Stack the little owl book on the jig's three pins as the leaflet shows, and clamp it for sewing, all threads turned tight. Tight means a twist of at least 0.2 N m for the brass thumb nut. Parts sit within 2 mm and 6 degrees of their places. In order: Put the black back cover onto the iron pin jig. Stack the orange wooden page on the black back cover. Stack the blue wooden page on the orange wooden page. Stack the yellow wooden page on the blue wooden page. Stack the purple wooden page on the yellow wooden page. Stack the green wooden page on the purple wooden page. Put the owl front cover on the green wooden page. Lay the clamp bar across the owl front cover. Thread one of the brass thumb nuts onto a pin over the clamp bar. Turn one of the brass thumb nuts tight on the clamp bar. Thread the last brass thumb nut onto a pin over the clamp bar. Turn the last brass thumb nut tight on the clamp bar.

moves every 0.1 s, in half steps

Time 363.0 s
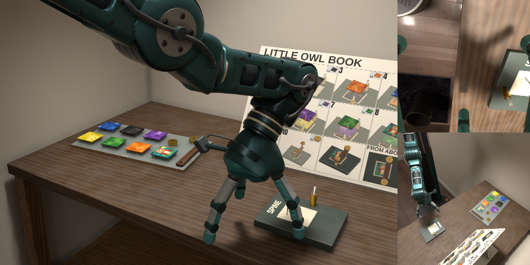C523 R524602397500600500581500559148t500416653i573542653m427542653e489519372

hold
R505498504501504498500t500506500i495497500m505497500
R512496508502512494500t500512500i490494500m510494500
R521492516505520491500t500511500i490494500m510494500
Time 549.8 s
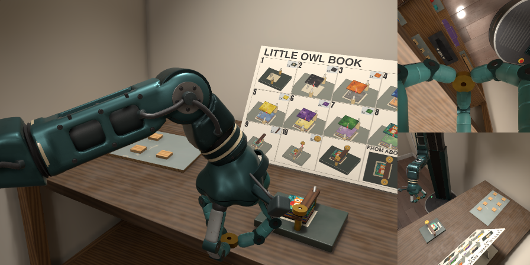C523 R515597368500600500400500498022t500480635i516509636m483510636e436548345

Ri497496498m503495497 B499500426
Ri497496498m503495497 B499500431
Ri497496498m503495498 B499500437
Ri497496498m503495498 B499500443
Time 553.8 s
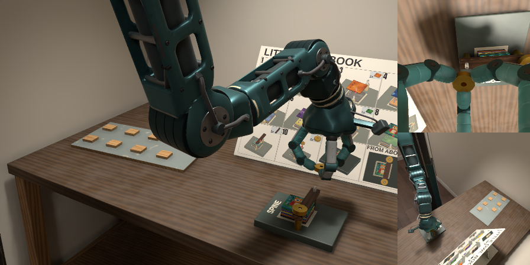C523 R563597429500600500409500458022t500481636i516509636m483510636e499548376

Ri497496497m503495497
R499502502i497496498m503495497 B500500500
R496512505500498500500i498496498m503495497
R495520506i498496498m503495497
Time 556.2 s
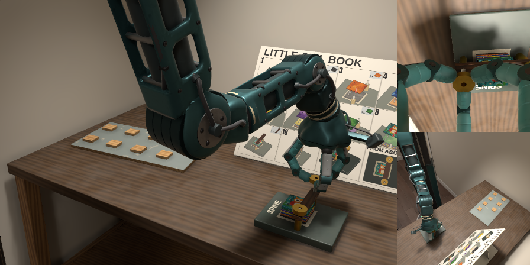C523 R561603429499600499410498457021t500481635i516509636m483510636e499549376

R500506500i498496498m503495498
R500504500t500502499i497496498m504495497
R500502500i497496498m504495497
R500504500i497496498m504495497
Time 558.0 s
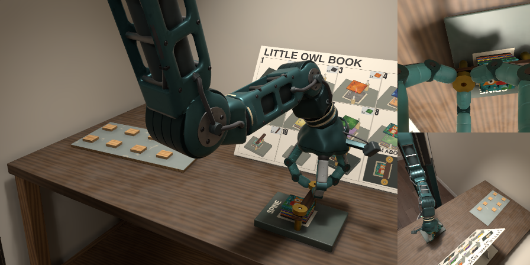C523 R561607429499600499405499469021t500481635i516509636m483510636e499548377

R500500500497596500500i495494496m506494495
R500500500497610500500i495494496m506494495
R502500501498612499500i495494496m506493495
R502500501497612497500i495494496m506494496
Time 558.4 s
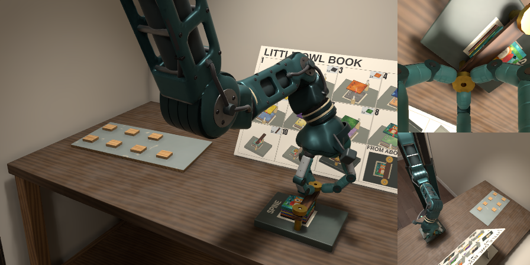C523 R561607428498600499409499540021t500481635i516509636m483510636e503545386

R502500501497612497500i495494496m506494496
R502500501498612499500i495494496m506494496
R503500500499612502500i495494496m506494496
R503498500499610502500i495494496m506494496
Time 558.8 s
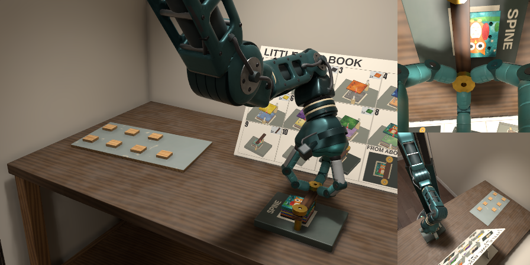C523 R561607429499600499465501594021t500481635i516509636m483510636e513536396

R503498500499612502500i495494496m506494496
R503500500500612500500i495494496m505494496
R503498500500612500500i495494496m505494496
R503498500500612500500i495494496m505494496
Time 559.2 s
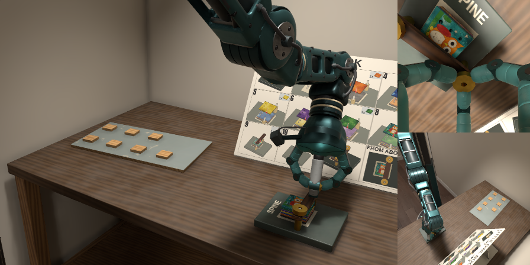C523 R561607429500600499542502591021t500481635i516509636m484510636e525525402

R504498498500614500500i495494496m505494496
R504500498500612500500i495494496m505494496
R504498498500612500500i495494496m505494496
R504498498503614500500i495494496m505494496
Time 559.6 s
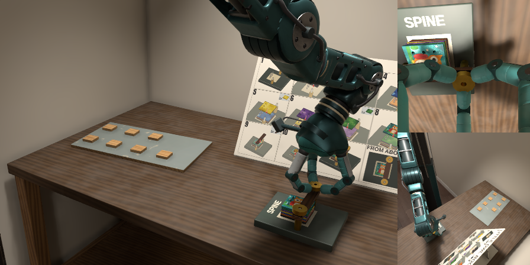C523 R561607429499600497594502534021t500481636i516509636m484509636e531523398

R504500498503614500500i495494496m505494496
R503500497501614498500t500504497i495494496m505494496
R503498497501614498500i495494496m505494496
R503498497503614497500i495494496m505494496
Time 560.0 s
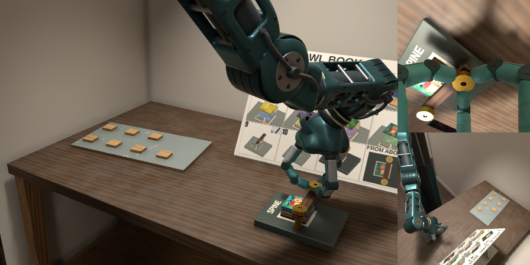C523 R561607429499600497590500456021t500481635i516509636m484509636e524535387

R501498498503614497500i495494496m505494496
R501498498503614497500i495494496m505494496
R500498497503612497500i495494496m505494496
R500498497501614496500i495494496m505494496
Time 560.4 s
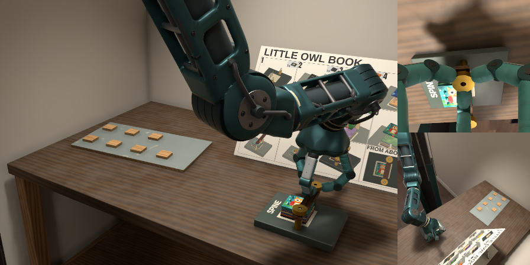C523 R561607429498600498531498405021t500481635i516509636m484509636e512544378

R500498497500614497500i495494496m505494496
R500498497501614496500i496494496m505494496
R501498498501602496500i496494496m505494496
R500498500501564496500i496494497m505494496
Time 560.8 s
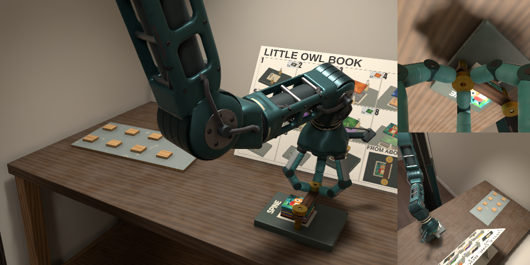C523 R561607428498600498455497411021t500481635i516509636m484510636e502548374

Ri496494497m505494496
R500498500503504497500i496494497m505494496
Ri496494496m505494496
Ri496494496m505494496
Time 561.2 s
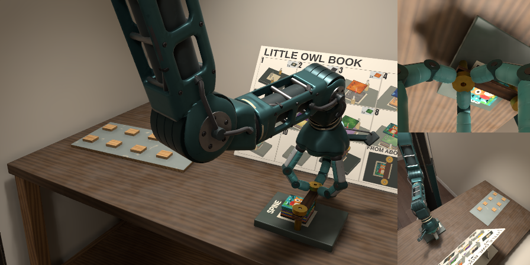C523 R561607429499600499445498416021t500481635i516509636m484510636e500549374

Ri496494496m505494496
Ri496494496m505494496
R500498500500498500500t500502499i498497498m502497498
R500498500500494500500t500499500i500500501m501500500
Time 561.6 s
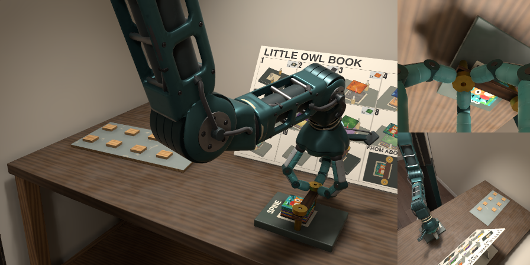C523 R561607429499600499446498416021t500481635i516509636m483510636e500549374

R500500500500480500500i501500500m499500500
R500500500502462501500t500498500i501501500m499501500
R501500498502436501500t500498499i502501499m498501499
R501500498502410501500t500497500i503501500m497501500
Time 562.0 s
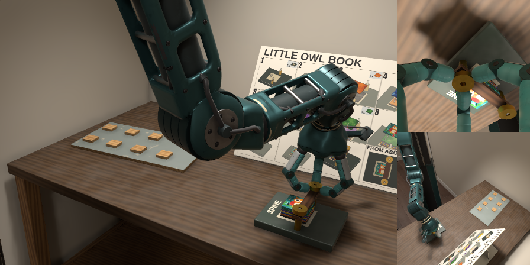C523 R561607428499600499478498402026t500478635i518510636m481511636e503548374

R501500498502396501500i502501500m498501500
R502500501502392501500i502501500
R502500501502390501500i502501500
R502498501502390501500t500500501
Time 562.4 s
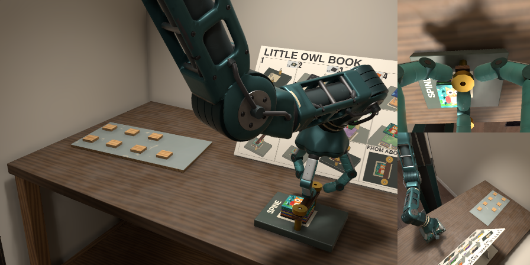C523 R561607428499600499553499415031t500476635i520512636m480512636e513543379

R502498501502390501500
R502500501500392503500t500500501m499500500
R500500500500392503500
R500498500500390503500
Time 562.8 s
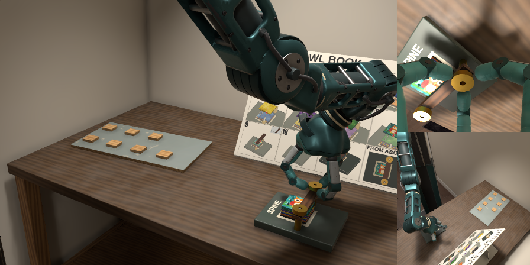C523 R561607428499600499597501477031t500476637i521512636m479512636e525533388

R500498500502390501500
R500498503502392501500
R499500502500392503500
R499498502502390501500
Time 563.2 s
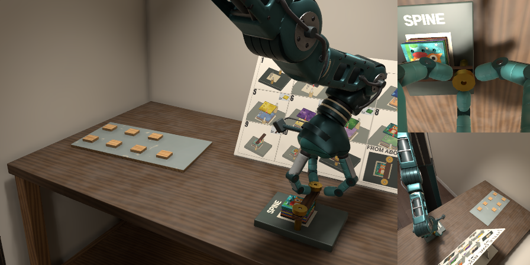C523 R561607428498600499585502553032t500476637i521512636m479512636e531522399

R499498502502390501500
R499500502500390500500
R500500500500392500500
R498502499501390498500
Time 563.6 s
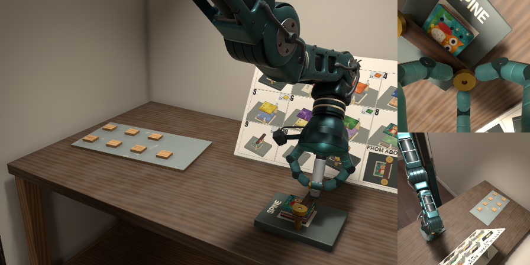C523 R561607428498600499523502597032t500476637i521512636m479512636e525525402

R499502502503390500500
R497502500502392501500
R500500500500392500500
R498500499501390498500
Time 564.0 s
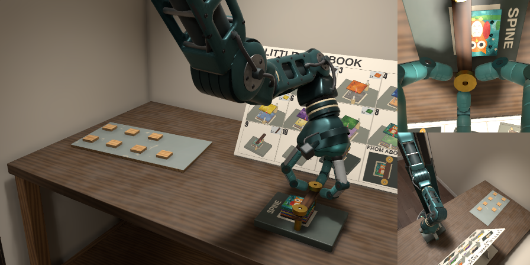C523 R561607429498600498448500585032t500476637i521512636m479512636e513536396

R498500499503390500500
R498500499503390500500
R498500499503390500500
R498502499502390501500
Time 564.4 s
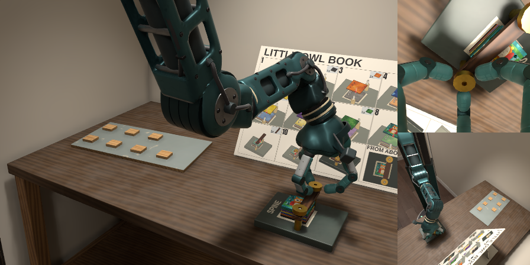C523 R561607429499600498403499522032t500476637i521512636m479512636e503545385

R498502499502392501500
R500500500503392500500
R501500498503418500500
R503500500503460500500
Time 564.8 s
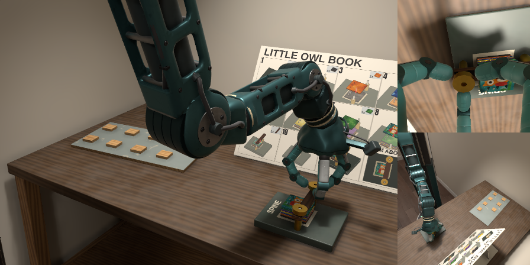C523 R561607429499600498408499462032t500476637i521512636m479512636e499549376

hold
R500500500
Rt500501500
Rt500505500i496498500m504498500
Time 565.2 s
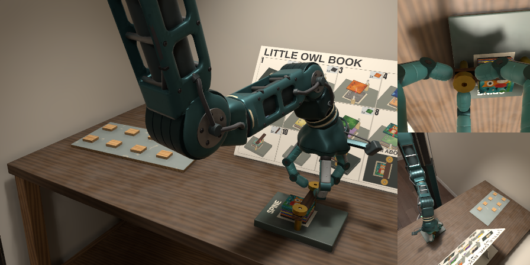C523 R561607429499600499409499458031t500477637i521512636m479512636e499549376

hold
Rt500504500i496498500m504498500
Rt500499500i496498500m500500499
Ri496498500m500500499
Rt500500499i499500499m502499499
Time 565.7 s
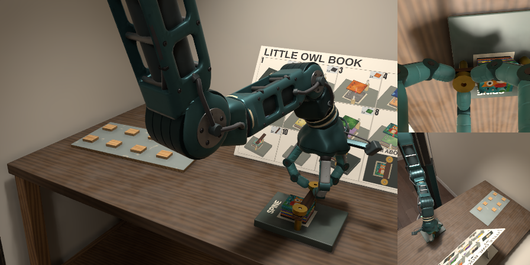C523 R561607428499600499409498458024t500479637i516509637m481511636e499549376

Rt500503498i497498497m505497498
Rt500504498m506497497
Rt500502499m504498498
Rt500502499m505497498
R500500500500510500500t500503498i496498497m505497497
R500500500500526500500i495497497m506497497
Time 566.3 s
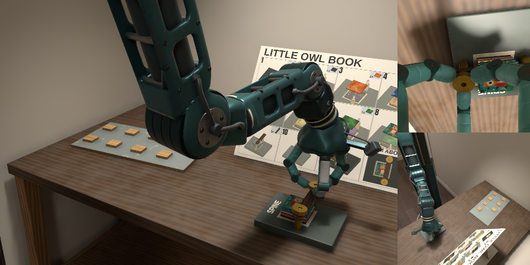C523 R561607429499600499407499462022t500481636i516509635m482510636e499549376

R500500500498554499500
R500500500497584500500
R500500500498604499500t500503498m507496496
R500500500498610499500t500504498i494497497
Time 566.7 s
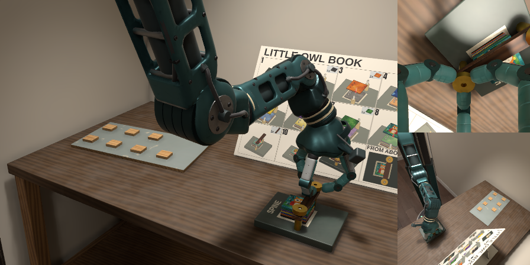C523 R561607428499600499402499522021t500481635i516509635m483510636e501547382

R502500501498612499500i494496496m508496495
R502498501497612500500
R502498501497610500500t500504498
R502498501497610500500
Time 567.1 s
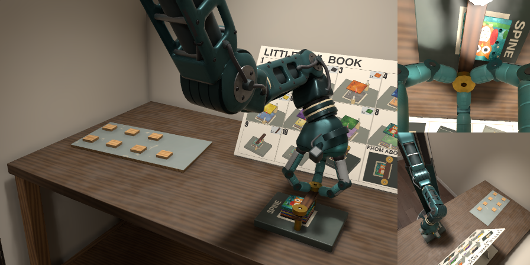C523 R561607429499600499448500585021t500481636i516509635m483510636e509539393

R502498501498612499500
R503498500498612499500
R503498500499612502500
R503498500499612502500
